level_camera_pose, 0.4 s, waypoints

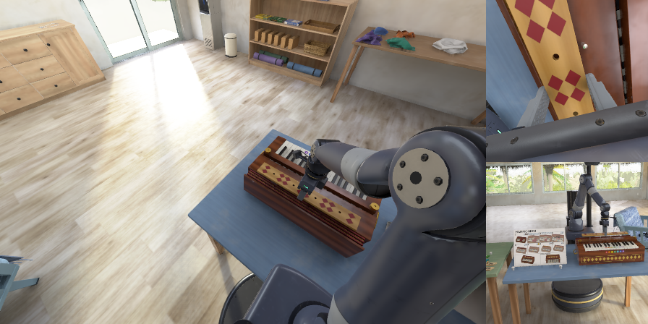R 234 590 333, 0 100 0, 61 0 79, 55. Base. Camera 775, 0 78 63, 100 0 0
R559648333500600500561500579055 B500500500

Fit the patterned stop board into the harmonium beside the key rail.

R561648336500600500561500579046
